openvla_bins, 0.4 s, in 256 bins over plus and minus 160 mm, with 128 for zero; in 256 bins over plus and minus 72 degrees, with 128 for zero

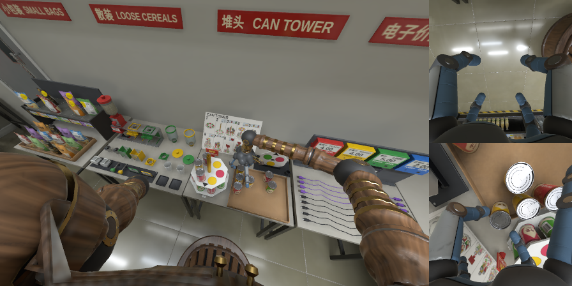R 181 156 960, 0 65 76, -99 8 -7, 71, tips 0 -45 179, 146 0 157, 0 45 179, -146 0 158. L -749 476 784, 0 65 76, 89 -34 29, 120, tips 0 70 179, 69 0 179, 0 -69 179, -69 0 179. Base. Camera 933, 0 -65 -76

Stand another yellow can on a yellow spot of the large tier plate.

128 137 138 128 128 128 44 128 137 125 127 128 130 128 116 124 131 128 131 128 128 128 128 128 128 157 128 128 128 128 128 128 128 128 128 128 128 128 128 128 128
